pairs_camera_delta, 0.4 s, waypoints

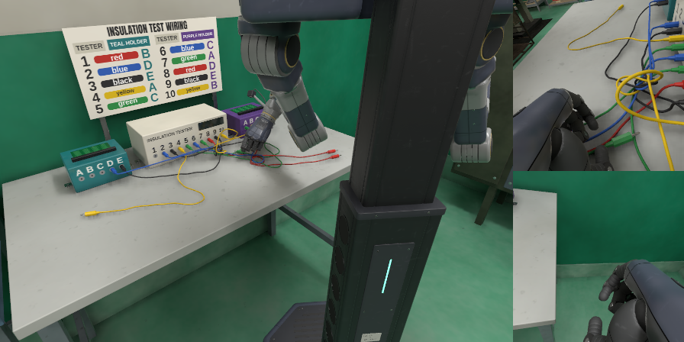R 565 -223 1111, -37 83 41, -14 -49 86, 12, tips 17 28 106, 17 66 108, 6 43 74, -10 40 66, -21 39 59. L -38 -82 1165, -34 72 61, 41 -47 78, 11, tips 18 -28 106, 17 -66 108, 7 -43 74, -10 -40 67, -21 -39 60. Base. Camera 532, -3 -87 -50

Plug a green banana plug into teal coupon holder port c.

R: position x=-1 y=+0 z=+0 rotation rx=-0.1 ry=-0.2 rz=-0.2 grip=+1 thumb thumb_x=-1 thumb_y=-1 thumb_z=+0 index index_x=+0 index_y=+0 index_z=+0 middle middle_x=+0 middle_y=+0 middle_z=-1 ring ring_x=+0 ring_y=+0 ring_z=-1 little little_x=+0 little_y=+0 little_z=+0 | L: position x=-3 y=+1 z=+5 rotation rx=-0.1 ry=+0.0 rz=-0.1 grip=+1 thumb thumb_x=+0 thumb_y=+1 thumb_z=+0 index index_x=+0 index_y=-2 index_z=+0 middle middle_x=+0 middle_y=+0 middle_z=-1 ring ring_x=+0 ring_y=+0 ring_z=+0 little little_x=+0 little_y=-1 little_z=+0 | base forward=+0 left=+0 turn_left=+0.0
